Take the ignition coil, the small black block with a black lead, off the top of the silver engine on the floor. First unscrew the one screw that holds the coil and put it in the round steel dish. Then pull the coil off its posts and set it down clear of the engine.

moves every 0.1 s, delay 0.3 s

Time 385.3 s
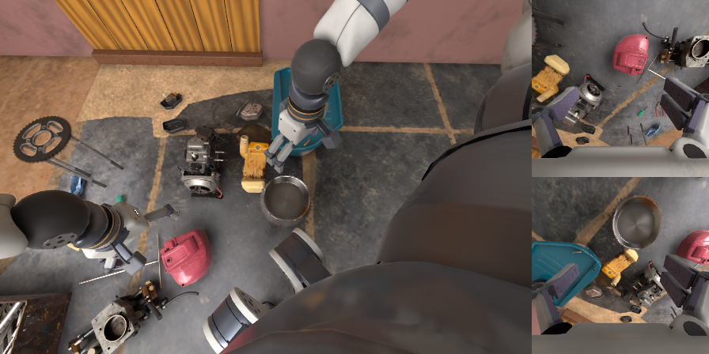C569 R515609307500600500428500431120e558506332 L434618256500600500428500431120e412502230

hold
R500503500 L500503500
R500509500e489499501 L500509500e496511500
R500516500e482502502 L501517499e493520500
R501523500499500499500e478507503 L501524499499500499500e492526502
R500524499e478511503 L500525500e494525504
R500526500e482515504 L499526500e494526505
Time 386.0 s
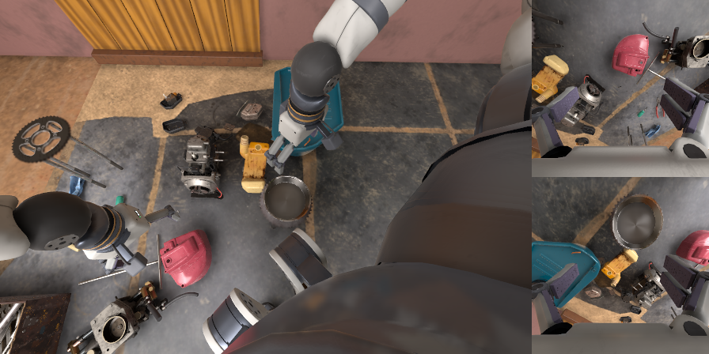C569 R515612307500600500428500431120e554505332 L435621256500600500428500431120e410506229

R500521500e495519504 L499520500e494522504
R500520500e508528505 L500520500e495521504
R500522500e515536506 L500522501e496522505
R499523501e514536506 L500523501e496523505
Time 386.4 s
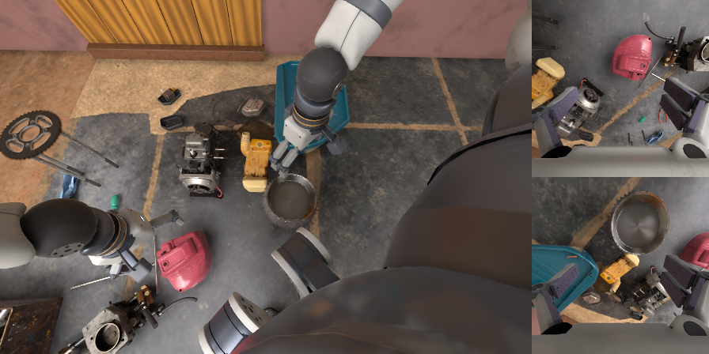C569 R521612308501600499427500431120e554502334 L440621258501600499427500432120e413506233

R499521502e508530505 L500519501e496520505
R500519501e502523504 L500517500501500501500e497517505
R499516500e499518503 L500515500e498514504
R499516501499500499500e498517503 L499517500e499515505
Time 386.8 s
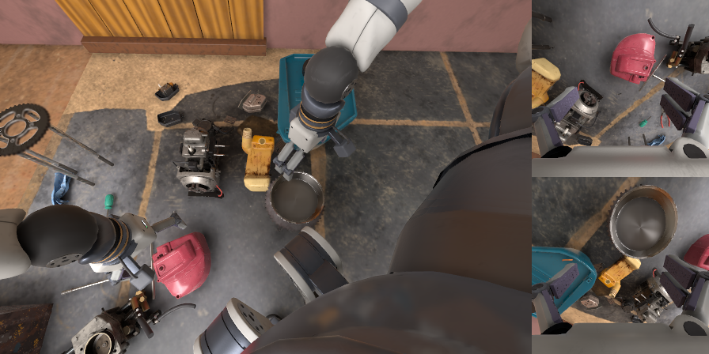C570 R523614303501600499427500432120e562508331 L442622253501600499427500432120e413508230

R499514501e499515502 L500516500e501513506
R499509501e501510501 L500512500e503509506
L500506500e504503505
hold
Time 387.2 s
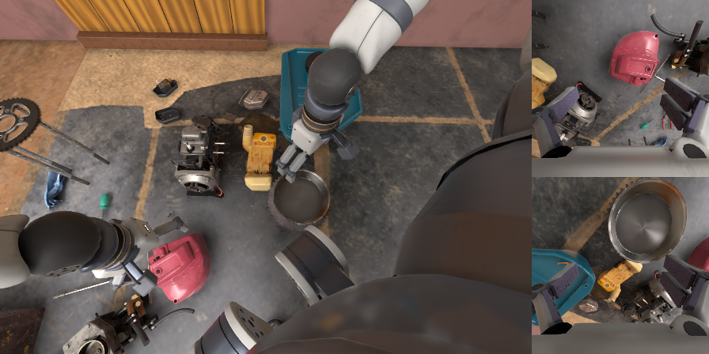C569 R523612306502600498427500431120e561506335 L443621255500600500427500431120e414505235

hold
hold
hold
R499500501
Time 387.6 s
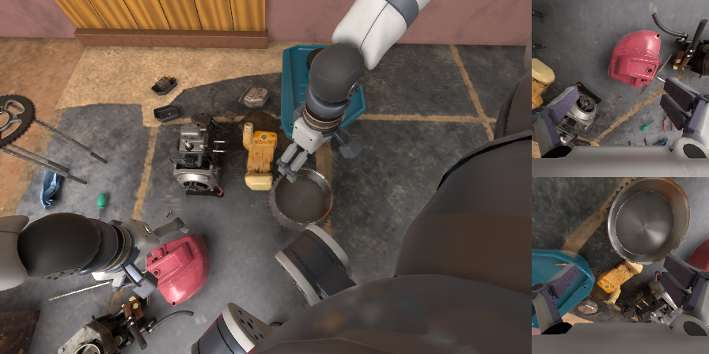C568 R523609306502600498427500431120e562504335 L443619255500600500427500431120e415503236

R494501503501499502500
R483502508503497506500
R469502514504494512500e492501501
R454500519505490517500e487498501
R440497520506486521500e484499502 L500500500
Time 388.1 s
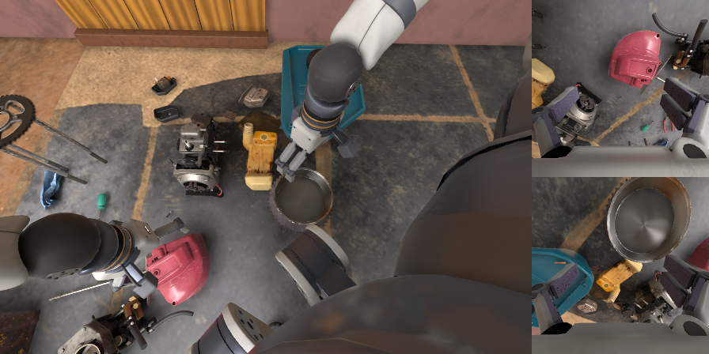C568 R519609307496600501428498430120e561504334 L442618255500600500426500432120e414502236

R429493518506481525500e483502502
R420487512506476528500e480503502
R416481502506470529500e478504502
R417477490505464529500e474505501
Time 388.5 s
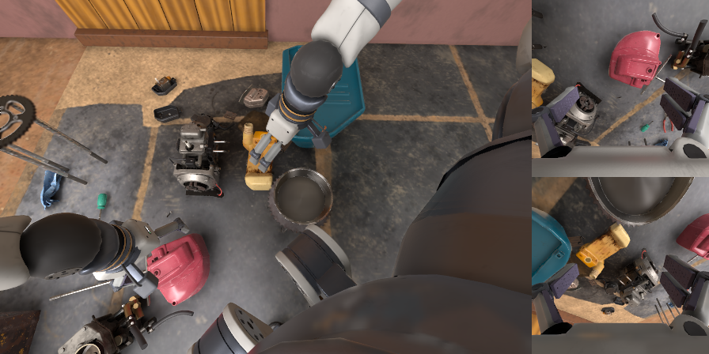C568 R498608315472596505443487419120e554503335 L442618255500600500426500432120e414502236

R423476477505458527500e474509501
R436479465505454522500e473511500
R450484458506451518500e470514499
R466492457508449513500e469515497
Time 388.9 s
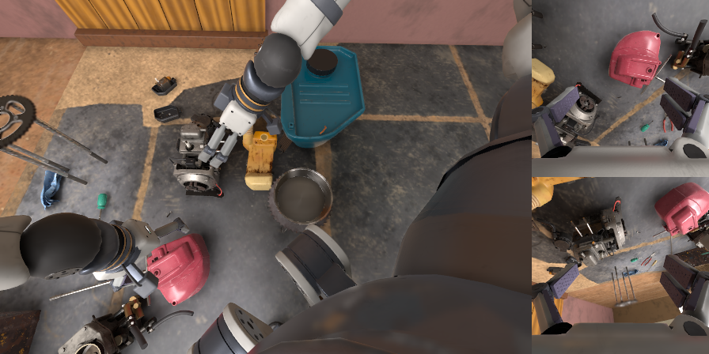C569 R467601311440579489494482402120e544505334 L444618254500600500427500432120e417502234

R480503462512450508500e469517495 Le500499500
R491513472516452502500
R498520486519456498500e469518492 Le499500500
R500523501521462495500e473521492 Le499502500
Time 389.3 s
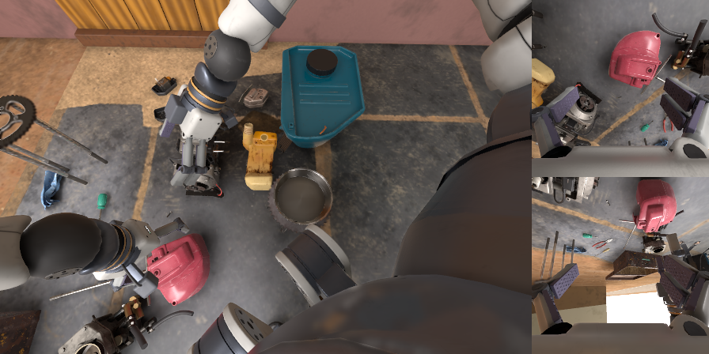C569 R451598293450573453567499426120e530510333 L444619254500600500427500432120e417502235

R500525515524469493500e474519490
R498522524525474492500e474515488
R495517530525480492500e477513488
R493513532525485492500e480512488
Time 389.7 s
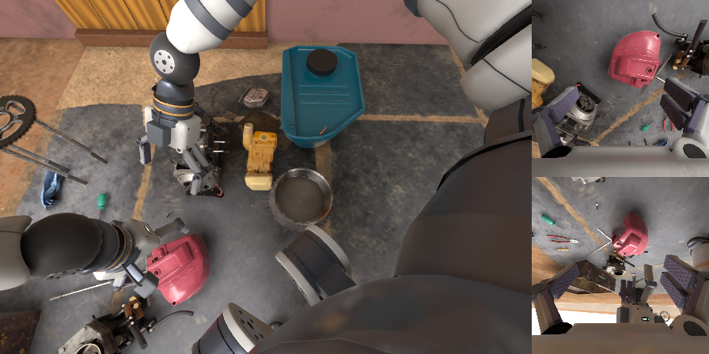C569 R451606293477587456594508466120e518517329 L444619254500600500427500432120e416503234

R493508531523489493500e483510489
R493504527519493495500e485507490
R494502522515496497500e490506493
R495500516511497498500e494503495
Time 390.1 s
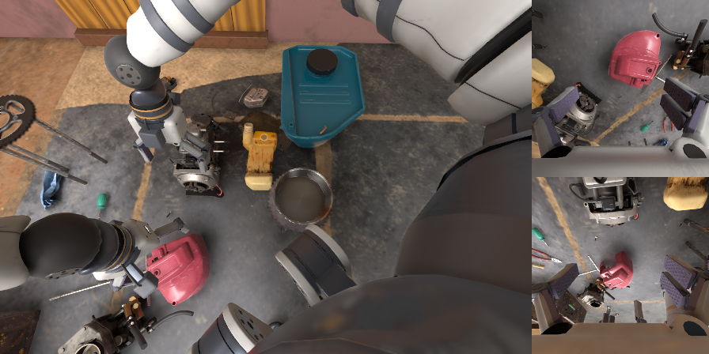C568 R447611309497599487600502492120e508522326 L442618255500600500426500432120e414502236

R498500508506498499500e496501497
Re498501499
R500500501501500500500
hold
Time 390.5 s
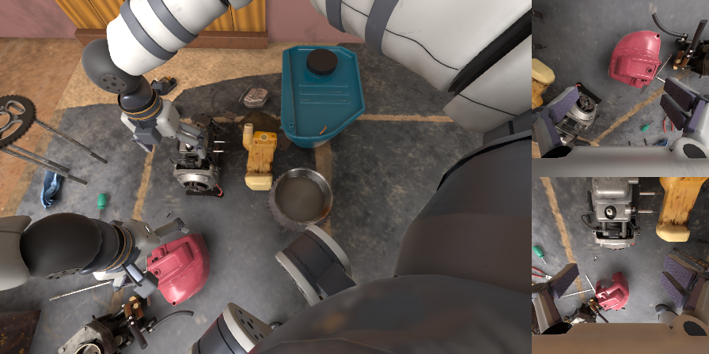C569 R447612312500600499600500497120e507525322 L444618254500600500427500432120e416502234

hold
R500510500500500500460
R500521500500500500460
R500531499500501500460
R500535499
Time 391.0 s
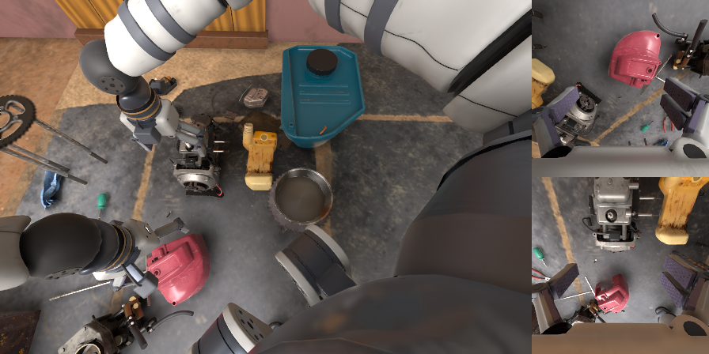C568 R445612314500600500600500496120e505525323 L442618255500600500426500432120e414502236

R500532500
R500524500501500501460
R500513500501500501460
R499504500500500500460
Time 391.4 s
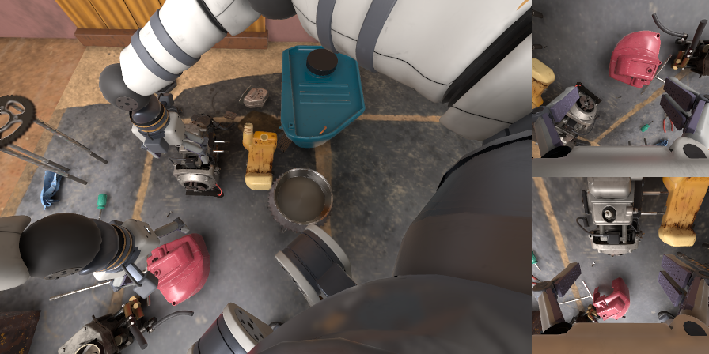C568 R445626314500600500600500495082e502533320 L442618255500600500426500432120e414502236

R500500500500500500460
R500500500500500500460
R500500500500500500473
hold
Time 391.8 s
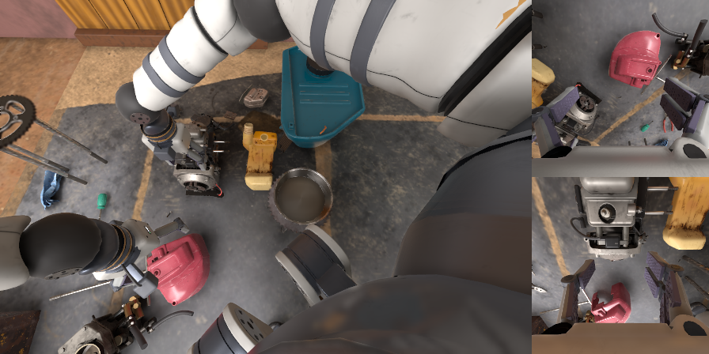C568 R445629314500600500600500495051e502535319 L442618255500600500426500432120e414502236

hold
hold
R501509500500499500500
R501519500
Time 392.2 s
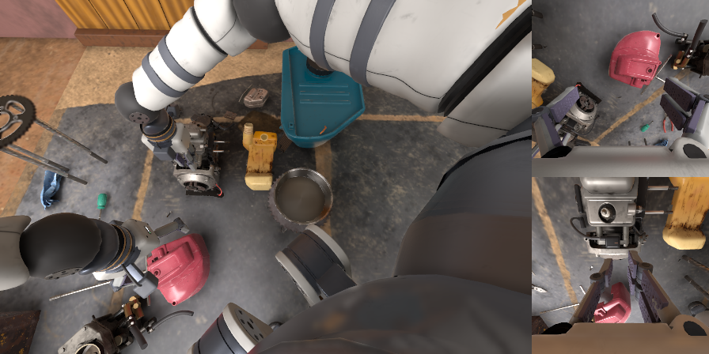C568 R445629314500600500600500495024e502535319 L442618255500600500426500432120e414502236

R501524499500499500500
R501521500e501518494
R500513500e501512496
hold
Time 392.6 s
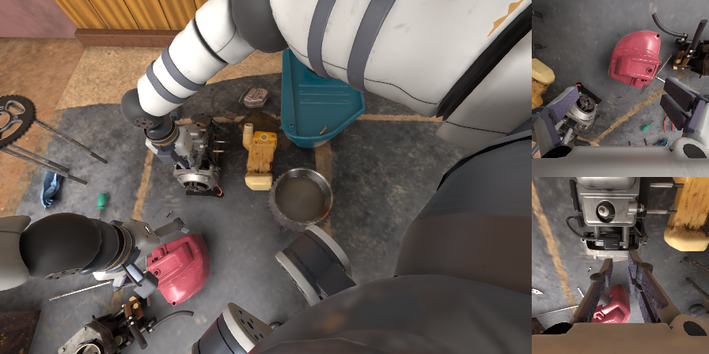C568 R445635314501600500600499496024e501539317 L442618255500600500426500432120e414502236

hold
hold
hold
R499501500
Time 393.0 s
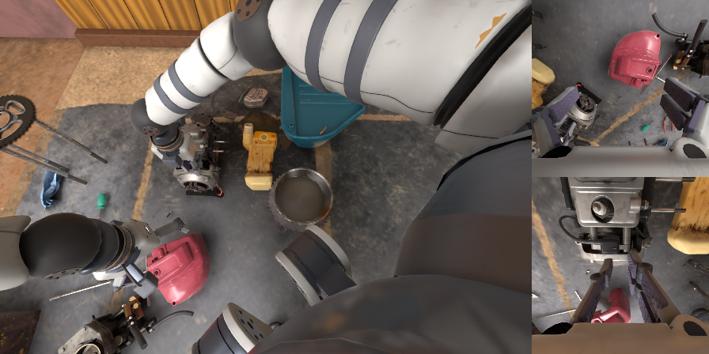C568 R445638314500600500600500496024e501543316 L442618255500600500426500432120e414502236

R498502499
R496503498
R497504499
R499505498
R500506498
R500506498
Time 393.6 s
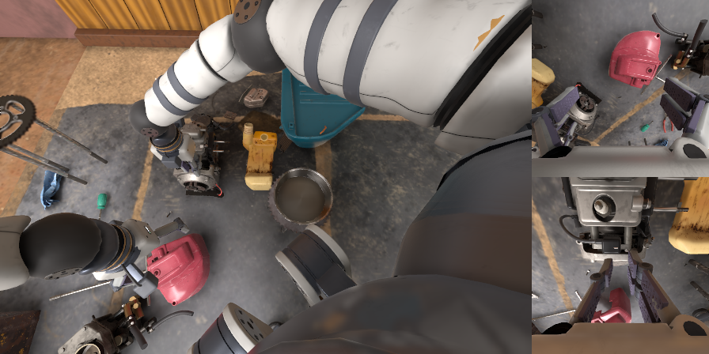C568 R444639314500600500600500496024e500544315 L442618255500600500426500432120e414502236

R500500500
hold
hold
hold
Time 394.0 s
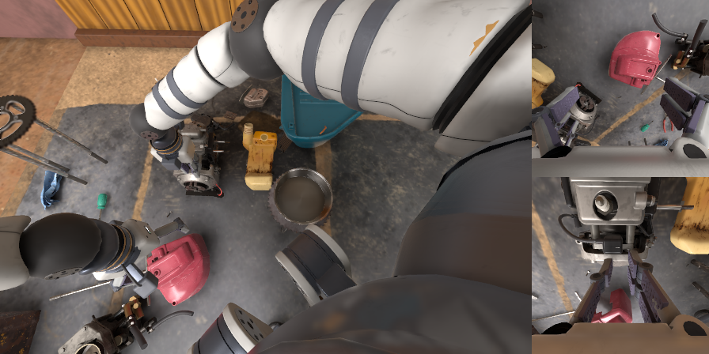C569 R446641312501600500600499497024e501545313 L444618254500600500427500432120e416502234

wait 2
R499502500500499500500
R499504501
R498505501500499501500
R497507501
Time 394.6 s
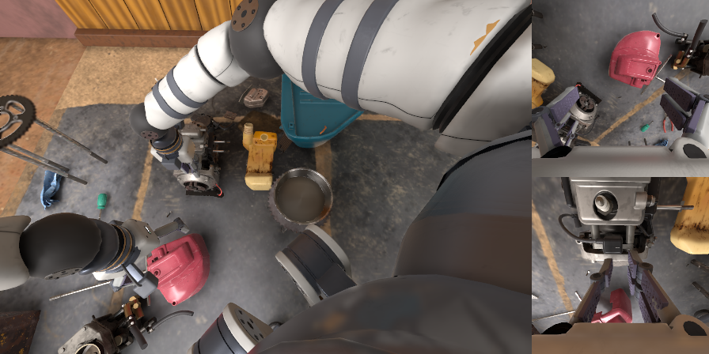C568 R444640313500600500600500496024e499544314 L442618255500600500426500432120e414502236

R496507501
R495508501
R496508501
R495508501
